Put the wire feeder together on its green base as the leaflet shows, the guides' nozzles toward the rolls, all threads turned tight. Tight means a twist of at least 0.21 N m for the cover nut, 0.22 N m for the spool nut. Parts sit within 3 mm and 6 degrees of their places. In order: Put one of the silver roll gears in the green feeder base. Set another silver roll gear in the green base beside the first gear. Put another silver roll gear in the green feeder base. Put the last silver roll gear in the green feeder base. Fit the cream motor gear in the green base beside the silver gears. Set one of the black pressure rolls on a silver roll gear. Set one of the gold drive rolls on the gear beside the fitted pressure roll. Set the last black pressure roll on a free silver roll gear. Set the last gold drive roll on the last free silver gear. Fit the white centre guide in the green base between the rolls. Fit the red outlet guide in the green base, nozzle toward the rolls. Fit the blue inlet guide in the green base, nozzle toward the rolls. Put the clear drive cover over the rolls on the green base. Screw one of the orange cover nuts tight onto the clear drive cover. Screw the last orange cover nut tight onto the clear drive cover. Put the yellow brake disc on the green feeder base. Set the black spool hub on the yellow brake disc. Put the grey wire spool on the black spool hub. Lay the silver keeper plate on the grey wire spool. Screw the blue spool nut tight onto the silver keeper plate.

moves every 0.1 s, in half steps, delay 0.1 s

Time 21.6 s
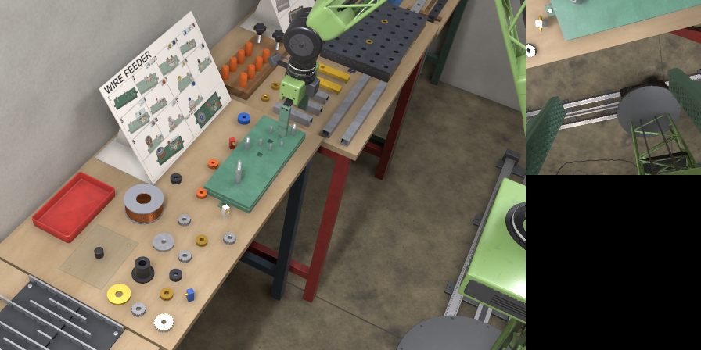C547 R543775552500600500546500589104e617626527

hold
B500501499
B500505498
B500511496
B500516494
B500521492
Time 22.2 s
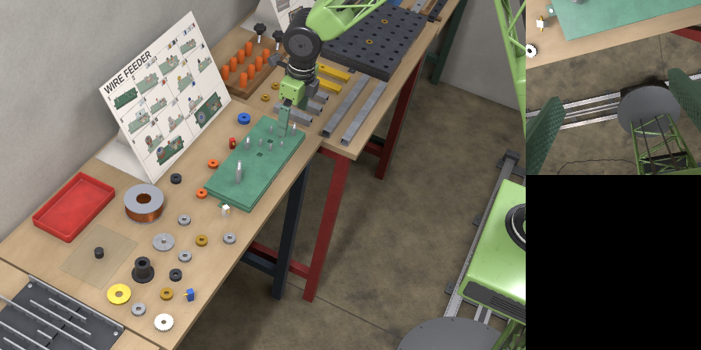C547 R543775551500600500547500588104e616626526

B500526490
B500531488
B499536487
B498540485
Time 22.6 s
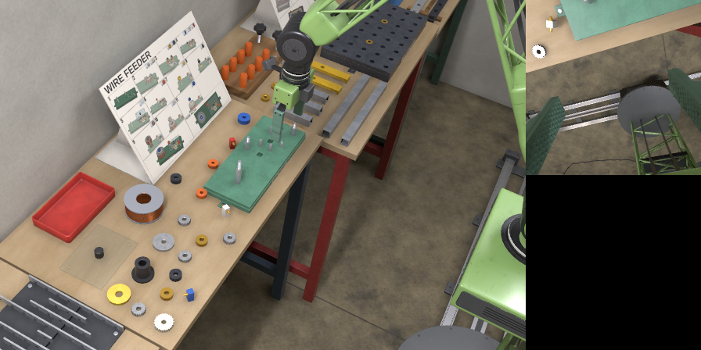C547 R539775546500600500550500587104e612626519

B499544483
B498548482
B496552480
B496555479
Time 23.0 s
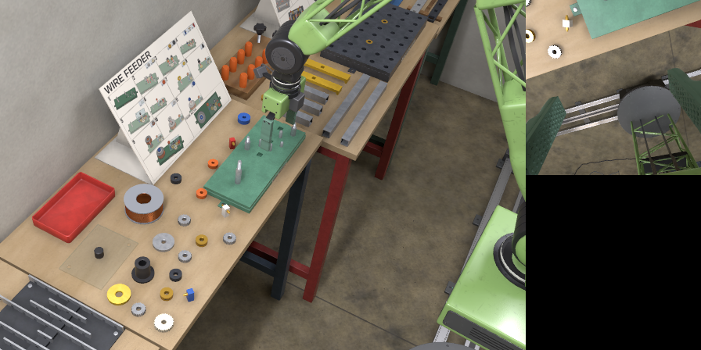C547 R534776537500600500554500584104e604626507

B495557478
B493559477
B492562476
B490564475
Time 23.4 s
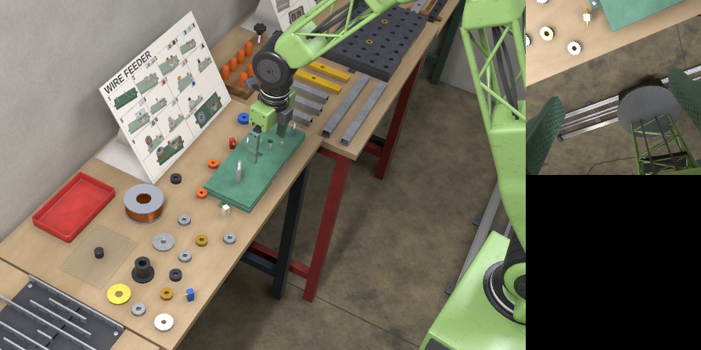C547 R527775525500600500560500580104e596626490

B489565475
B488565474
B486565474
B485565474
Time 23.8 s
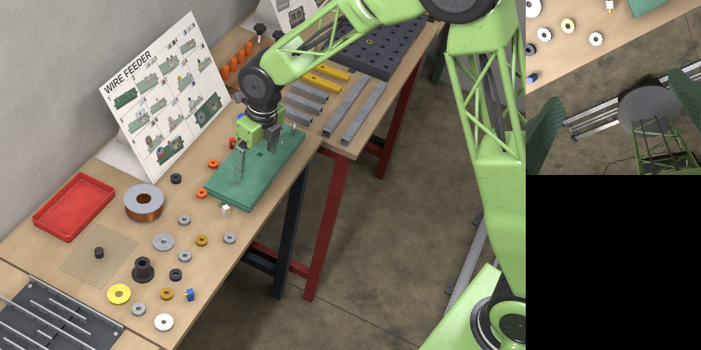C547 R520775512500600500566500575104e586626471

B484564473
B483563473
B482562474
B481560475
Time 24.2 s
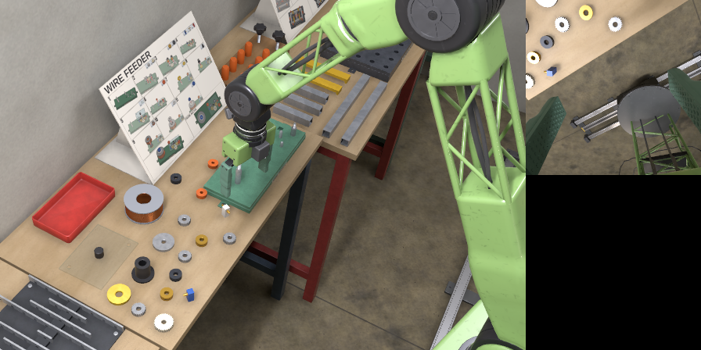C547 R515775498500600500572500570104e577626452

B480558476
B480555476
B480552477
B480549478
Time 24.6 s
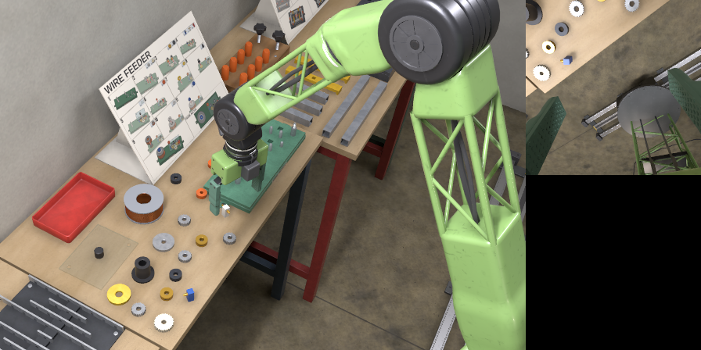C547 R510775484500600500577500564104e569626434

B481546479
B481543480
B481539482
B483535483
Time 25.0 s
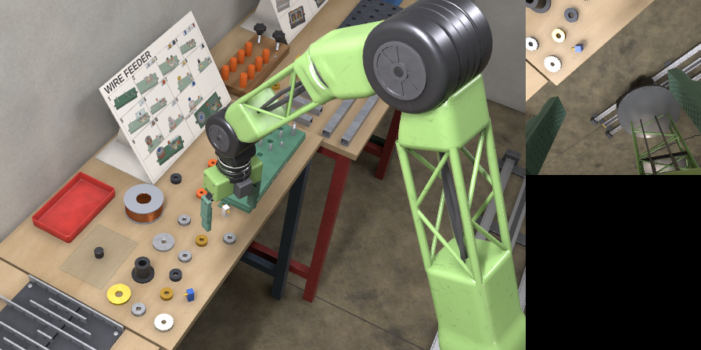C547 R507775473500600500581500559104e563626419

B485531485
B486528487
B487524488
B489520490
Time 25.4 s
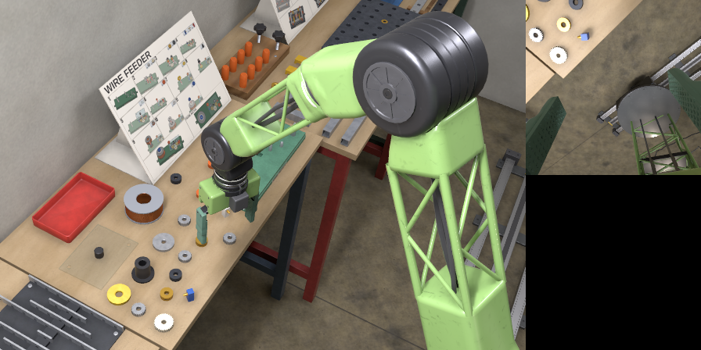C547 R506775464500600500583500555104e558626408

B492516492
B494511494
B495507496
B497504498
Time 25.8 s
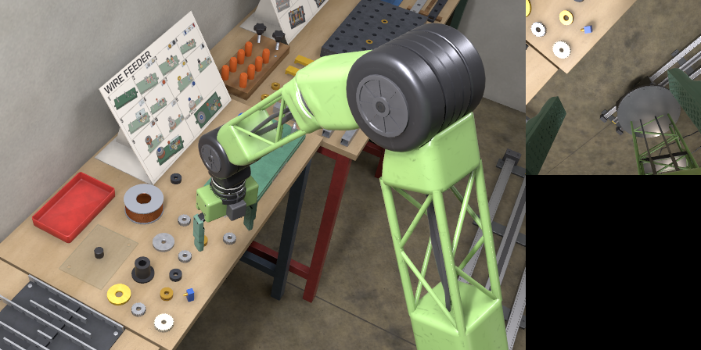C547 R505775460500600500585500553104e556626402

hold
hold
hold
hold
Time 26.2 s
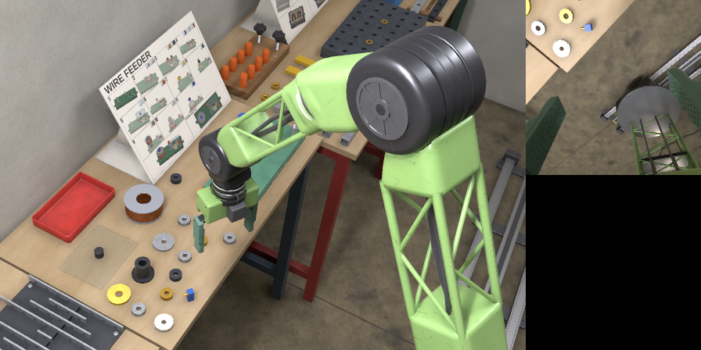C547 R506775459500600500585500553104e556626401

R500502502500500500460
R495512508500500500460
R488528517500500500460
R481552532500502500460
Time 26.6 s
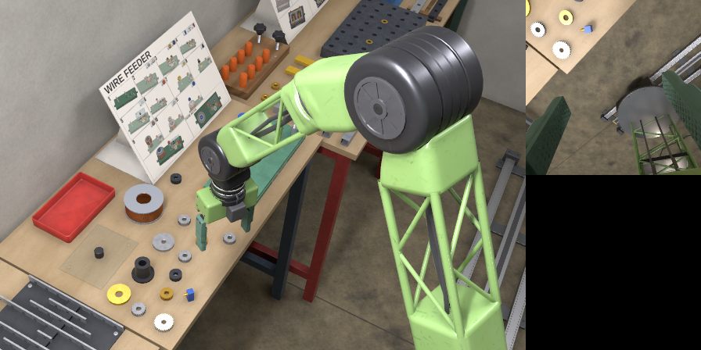C547 R505777460500600500585500553085e556626402

R474572544500502500463
R469584551
R469586551500502500500
R469584553
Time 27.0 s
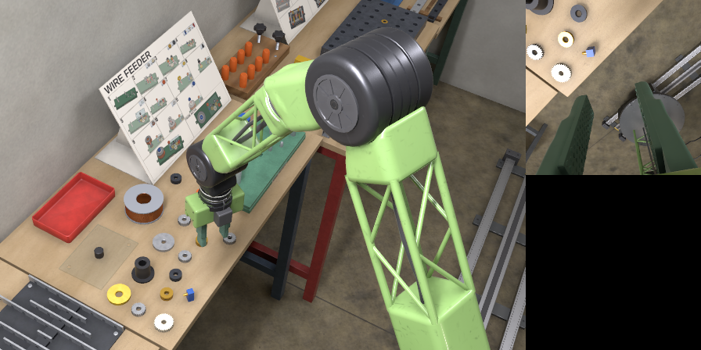C547 R499793470500600500586500552041e546636415

R467586553
R467586553502502500500
R469586551
R469586551
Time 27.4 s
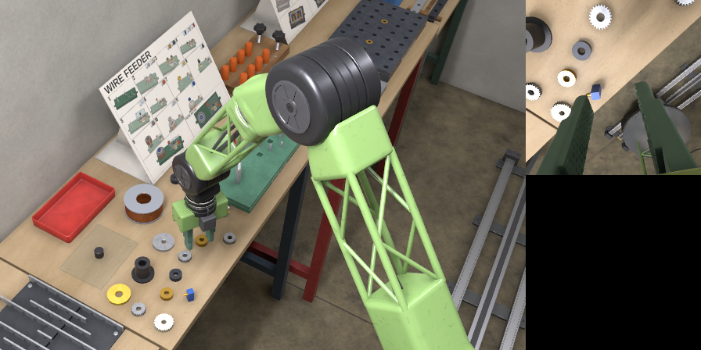C547 R491812481501600500586500550041e535652429

R469586551500502502500
R471582547
R476576540502502500500
R486560525
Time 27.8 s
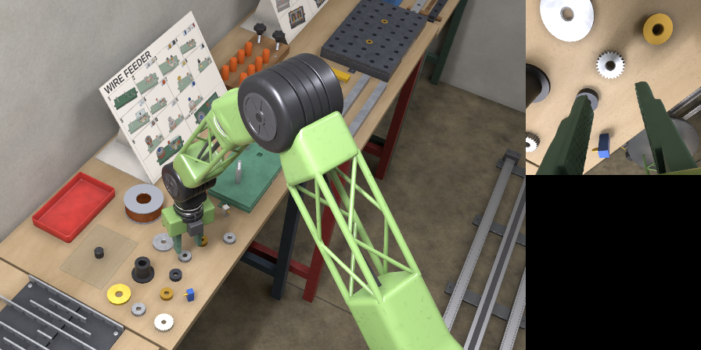C547 R485831492500600499587500549041e526669442

R493542511
R500520504
hold
hold
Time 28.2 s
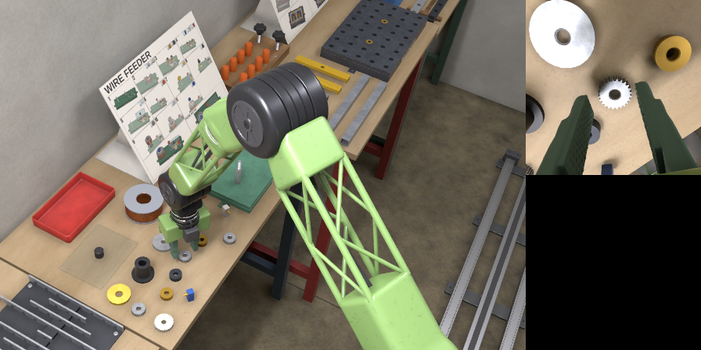C547 R483839494500600500587500549041e522677447

hold
hold
R502506498
R502512498
R502518500
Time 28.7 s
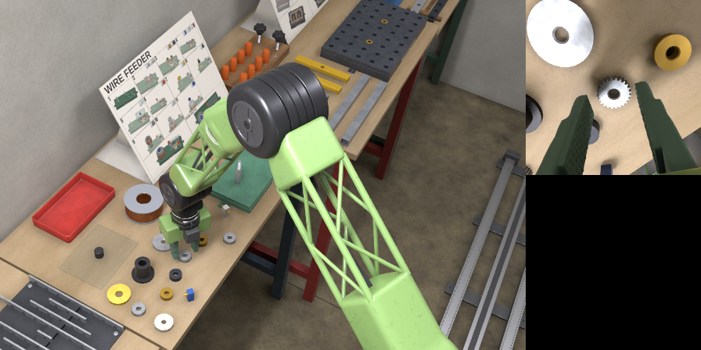C547 R484839494500600500587500549041e522677447

R500520500
R500518498
R500512498
R500504500
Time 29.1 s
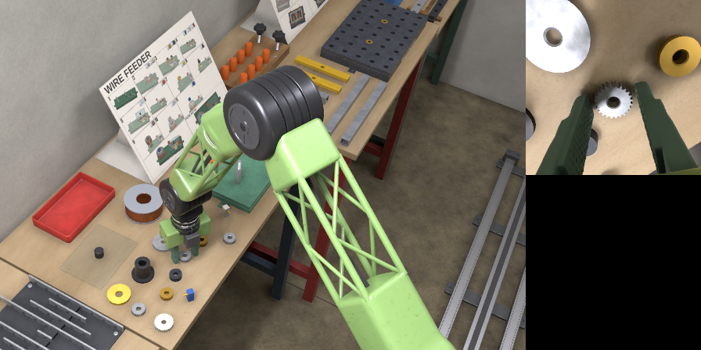C547 R484843494500600500587500549041e521680449

hold
R500500500500500500476
hold
hold
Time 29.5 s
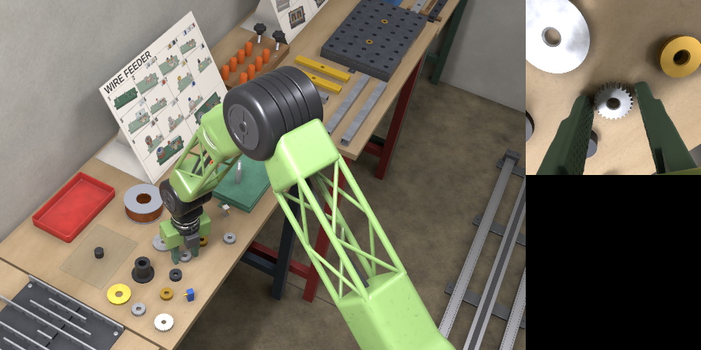C547 R484844494500600500587500549037e520680449

hold
hold
hold
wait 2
R502484504
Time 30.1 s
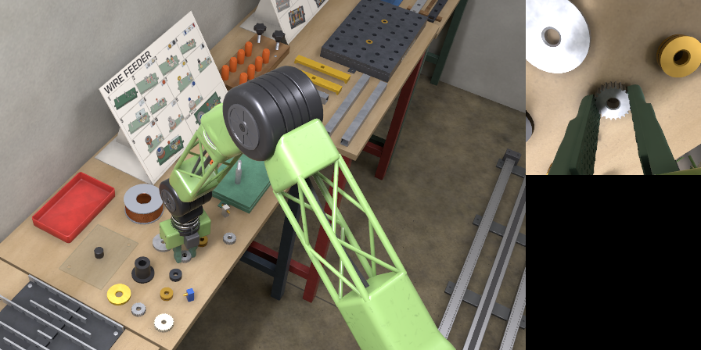C547 R484844494500600500587500549028e520680449

R505466511
R517450532
R531446557
R539446576
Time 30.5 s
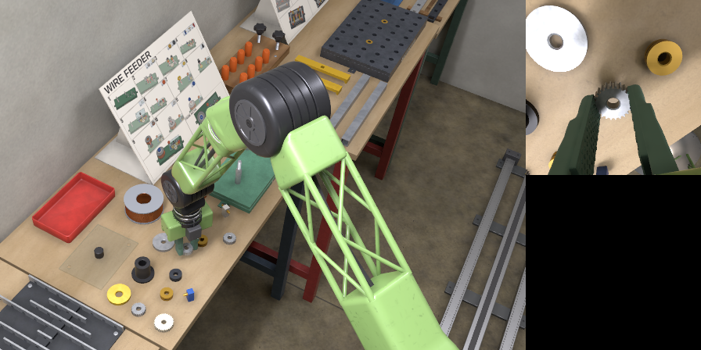C547 R485837497500600500587500549028e524676448

R542450584
R544458589
R546462589
R548462589
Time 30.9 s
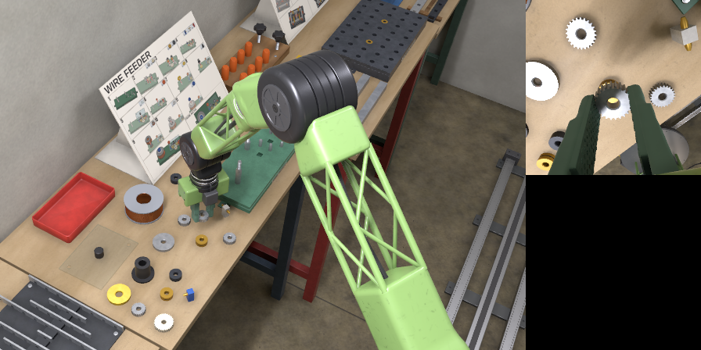C547 R494826515500600500587500549028e535674454

R545460591500502500500
R545460591
R546464589
R547470591
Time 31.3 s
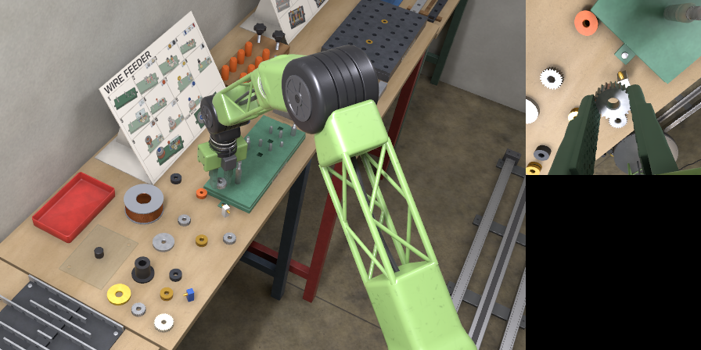C547 R504818536500600499587500548028e544676461

R547480593
R549494595
R547506595
R547516595
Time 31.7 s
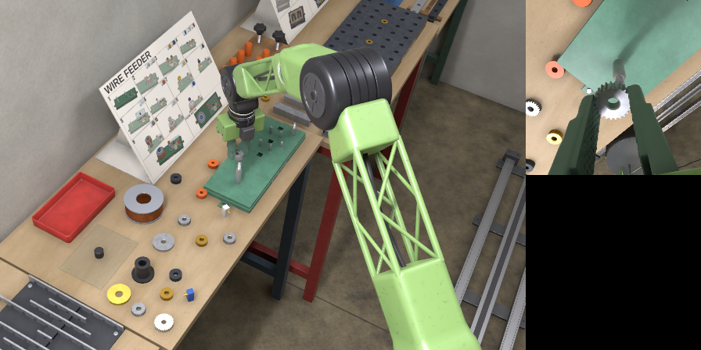C547 R514813556500600499588500548028e552683471

R547524595502502500500
R547528593
R547528593
R547526593
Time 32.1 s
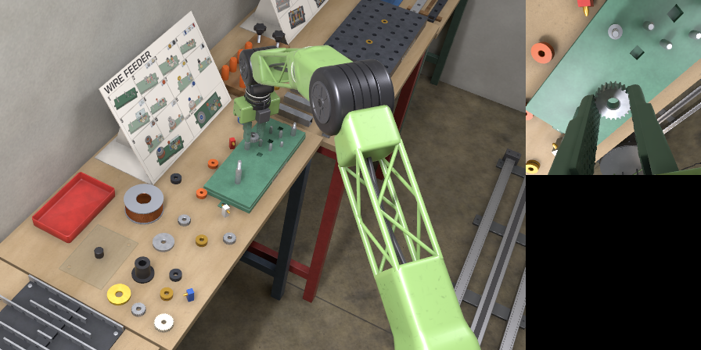C547 R524817577500600499588500548028e558698483

R547528593
R544530587
R539534576
R525536549
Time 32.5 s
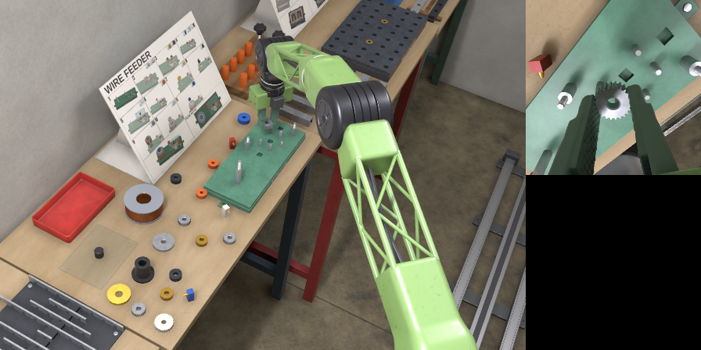C547 R534823598500600499588500548028e565719494

R512534523
R501518506
R500506500
hold
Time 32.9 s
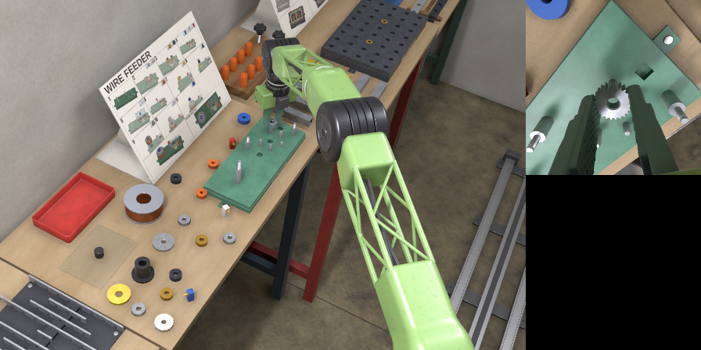C547 R537830605500600500588500548028e566731499

R500500500
hold
hold
hold
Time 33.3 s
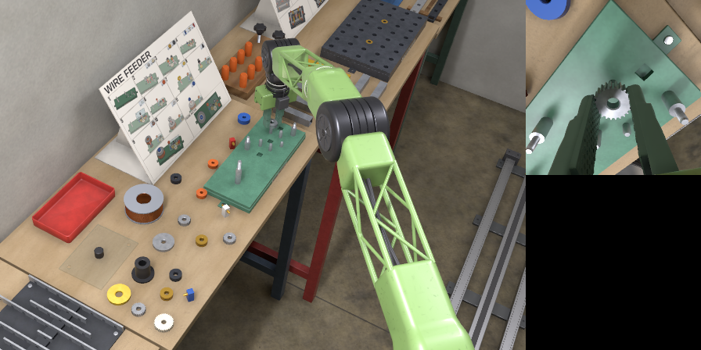C547 R537830605500600500588500548028e566731499

R498502500
R498504498500502500500
R500506498
R500508500
R500510500
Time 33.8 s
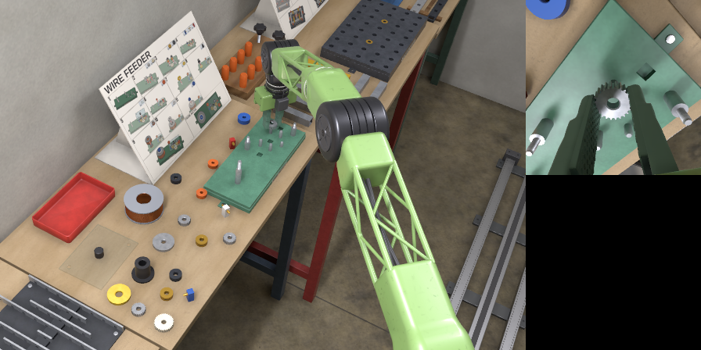C547 R537831604500600500588500547028e566731499

R500510500
R500508500
R500510500
R500510500
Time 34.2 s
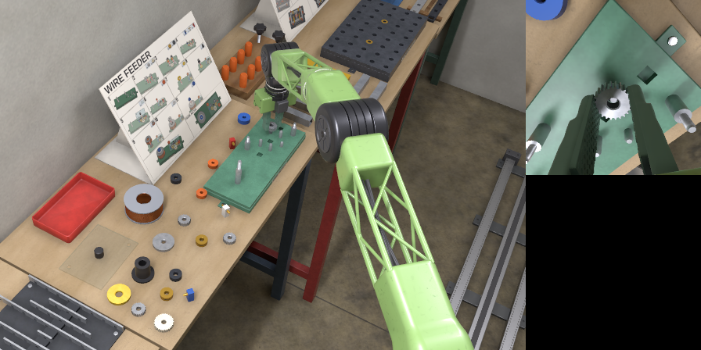C547 R537833605500600500588500547028e566732499

R500510500
R500510500
R500510500
R500508500
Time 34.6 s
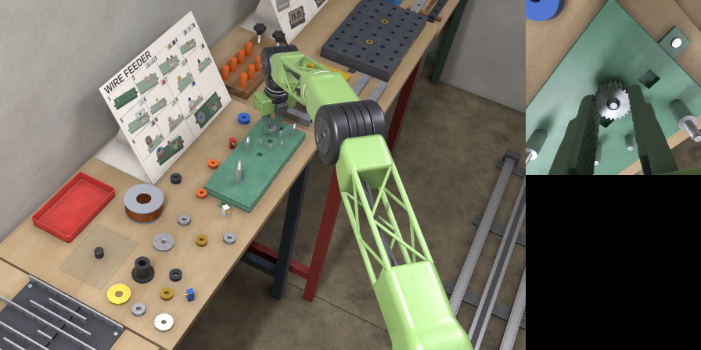C547 R537836605500600500588500547028e566734500

R500508500
R500506500
R500506500
R500504500
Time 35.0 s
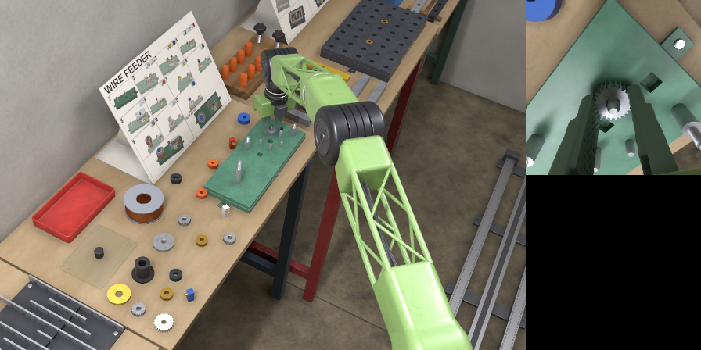C547 R537837605500600500588500547028e566735500

R500504500500500500510
R500502500500500500508
hold
hold
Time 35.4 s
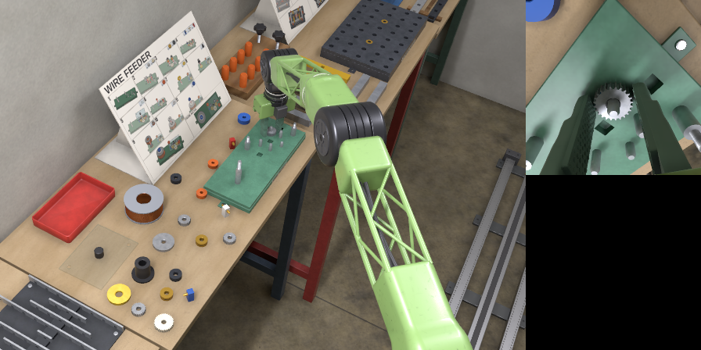C547 R537838605500600500588500547036e566735500

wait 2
R500484500
R498464496500500500505
R492446475500498500500
R485440452500496500500
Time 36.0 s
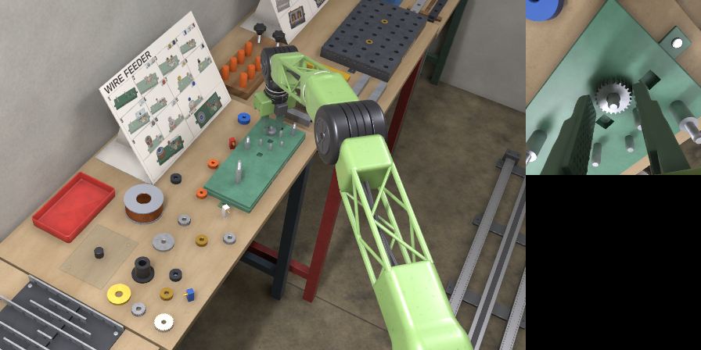C547 R537834604500600500588500547040e566732499

R477446425500494500500
R473458407500494500500
R470464399498494500500
R468464396498494500500
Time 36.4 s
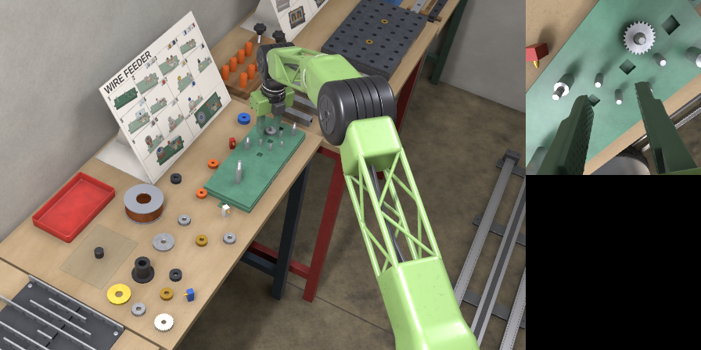C547 R532823589500600501586500550041e564709490

R470466399500494500500
R470466397500494500500
R468474396498492500500
R468484396498492500500
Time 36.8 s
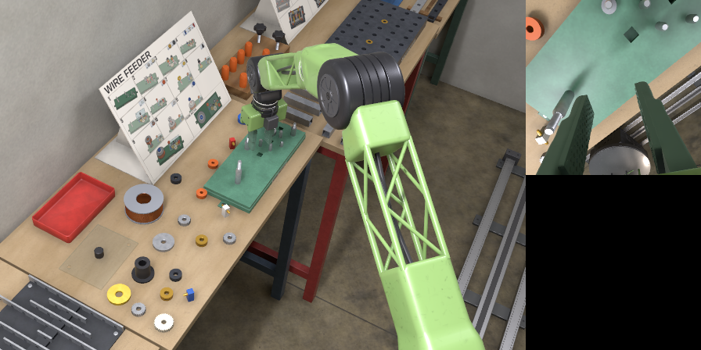C547 R526816566500600501584500554041e560687476

R468508398498494500500
R470530399498494500500
R469546403498494500500
R471546405498494500500
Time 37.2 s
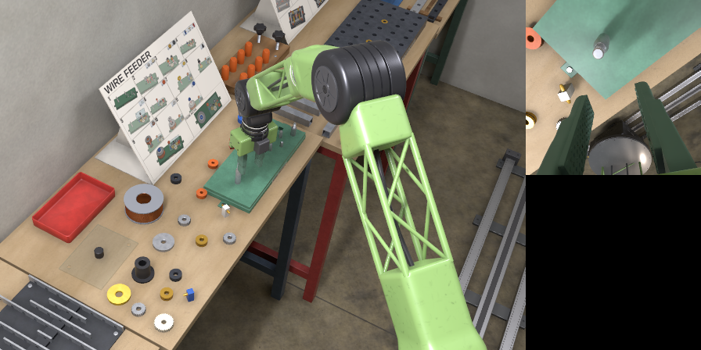C547 R520817543500600500581500559041e554675466

R471548405498494500500
R471550405500494500500
R471550409500494500500
R476548419498494500500
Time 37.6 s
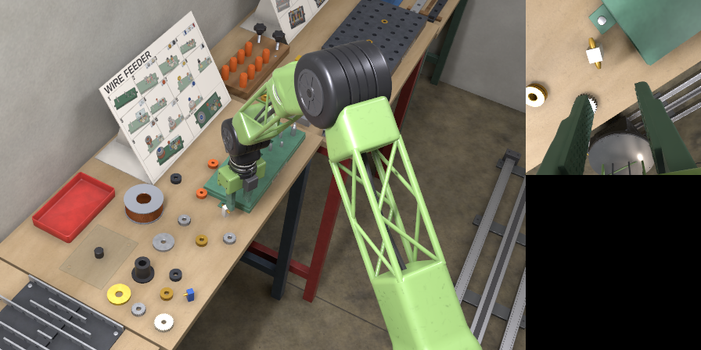C547 R514828522500600500578500562041e547672460

R485546448498496500500
R492540477
R499524494
R500510498
